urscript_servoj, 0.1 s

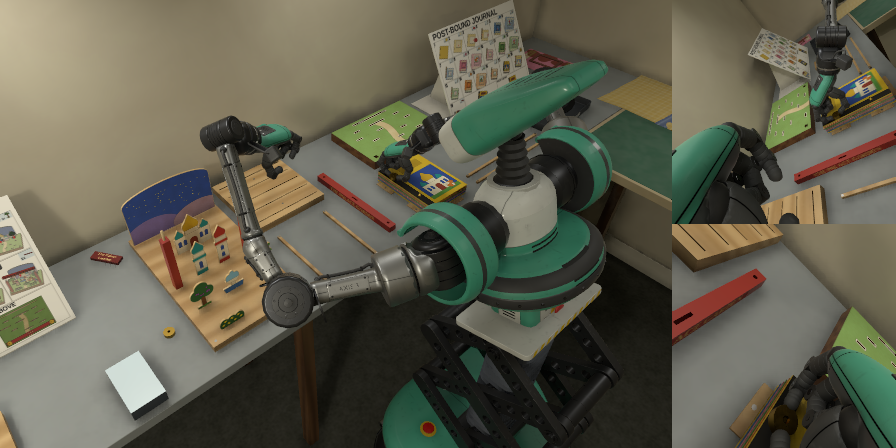R joints 115 50 -99 129 58 -72 75, 491 -79 31, -2 0 -100, 98 18 -2, 9, tips 17 30 106, 18 64 108, 7 44 65, -10 41 59, -21 40 53. L joints 80 64 -20 94 121 -99 -37, 480 286 262, 6 -26 -96, -23 94 -26, 17, tips 17 -24 106, 17 -69 108, 7 -43 74, -10 -40 66, -21 -39 59. Torso joints 129. Base. Camera -327 832 992, 56 -47 -68, -65 -76 0
servoj([2.0135, 0.8754, -1.7356, 2.2521, 1.0106, -1.2613, 1.3142]) # right
rq_move(231) # right
set_thumb([0.017, 0.030, 0.106]) # right
set_index([0.018, 0.064, 0.108]) # right
set_middle([0.007, 0.044, 0.065]) # right
set_ring([-0.010, 0.041, 0.059]) # right
set_little([-0.021, 0.040, 0.053]) # right
servoj([1.3889, 1.1154, -0.3456, 1.6336, 2.1065, -1.7233, -0.6542]) # left
rq_move(210) # left
set_thumb([0.017, -0.024, 0.106]) # left
set_index([0.017, -0.069, 0.108]) # left
set_middle([0.007, -0.043, 0.074]) # left
set_ring([-0.010, -0.040, 0.066]) # left
set_little([-0.021, -0.039, 0.059]) # left
set_torso([0.129])
set_base([0.000, 0.000, 0.0000])

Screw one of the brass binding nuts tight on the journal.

servoj([1.9956, 0.7173, -1.7091, 2.2090, 0.9885, -1.5775, 1.7396]) # right
rq_move(255) # right
set_thumb([0.018, 0.038, 0.103]) # right
set_index([0.019, 0.057, 0.104]) # right
set_middle([0.007, 0.044, 0.063]) # right
set_ring([-0.010, 0.042, 0.056]) # right
set_little([-0.021, 0.041, 0.051]) # right
set_thumb([0.017, -0.024, 0.107]) # left
set_index([0.017, -0.070, 0.108]) # left
set_middle([0.007, -0.043, 0.073]) # left
set_little([-0.022, -0.039, 0.058]) # left
